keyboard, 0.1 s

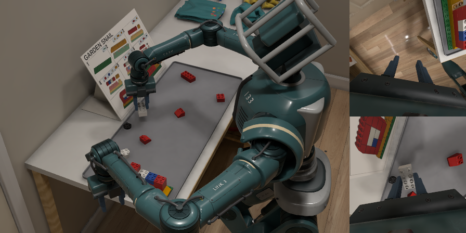R -135 1113 1355, 0 100 0, 98 0 21, 30. L -186 1047 829, 0 100 0, 89 0 46, 46. Base. Camera 1188, 0 65 76, 100 1 0

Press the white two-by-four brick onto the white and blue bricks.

R> d3 r10 s25 q4 x12
